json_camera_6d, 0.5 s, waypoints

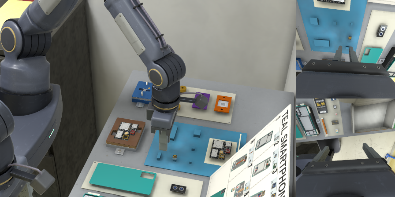R -231 216 791, 0 80 61, -28 58 -76, 110. L 43 113 1225, 0 79 61, -25 59 -77, 22. Base. Camera 879, 0 -80 -60
{"right": {"position": [-0.231, 0.216, 0.791], "rotation": [0.960, 0.168, -0.223, -0.279, 0.582, -0.764], "gripper": 0.110}, "left": {"position": [0.043, 0.113, 1.225], "rotation": [0.969, 0.149, -0.197, -0.247, 0.588, -0.770], "gripper": 0.022}, "base": [0.000, 0.000, 0.000]}

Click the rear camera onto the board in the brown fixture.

{"right": {"position": [-0.231, 0.216, 0.791], "rotation": [0.960, 0.167, -0.223, -0.279, 0.582, -0.764], "gripper": 0.110}, "left": {"position": [0.067, 0.128, 1.210], "rotation": [0.969, 0.145, -0.200, -0.247, 0.586, -0.772], "gripper": 0.022}, "base": [0.000, 0.000, 0.000]}
